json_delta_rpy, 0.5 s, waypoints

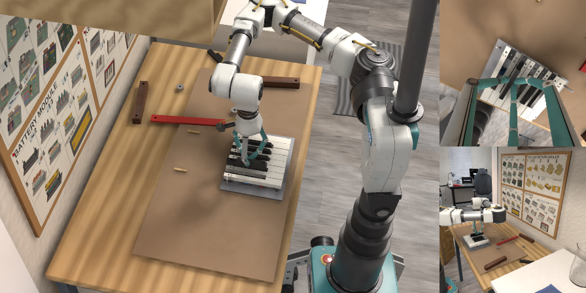R 384 -105 79, -3 1 -100, -21 -98 0, 7, tips 0 -14 199, 6 6 197, -5 6 197. Base. Camera 419 1043 1513, 3 -64 -77, -100 -3 -1

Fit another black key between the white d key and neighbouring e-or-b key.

{"arm": {"position": {"x": -0.1, "y": -0.1, "z": -9.2}, "rotation": {"roll": 0.2, "pitch": 0.2, "yaw": -0.5}, "grip": 0.00, "thumb": {"thumb_x": 0.0, "thumb_y": 10.9, "thumb_z": -3.3}, "index": {"index_x": -6.0, "index_y": -6.9, "index_z": -3.0}, "middle": {"middle_x": 5.1, "middle_y": -6.9, "middle_z": -3.0}}}
